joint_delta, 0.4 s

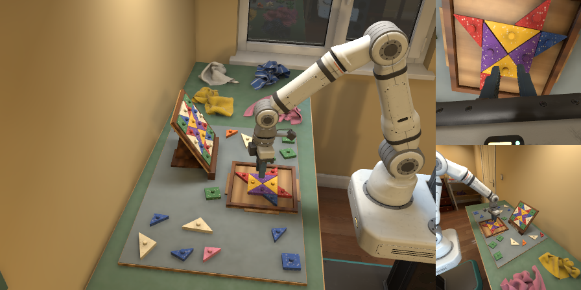R joints -7 16 117 -1 47 -8, 502 54 86, 0 -1 -100, -27 96 -1, 26. Torso joints 451. Base. Camera 522 1093 925, 10 -81 -58, -99 -13 2

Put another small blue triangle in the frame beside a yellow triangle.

R412584365503549585500 B500500500
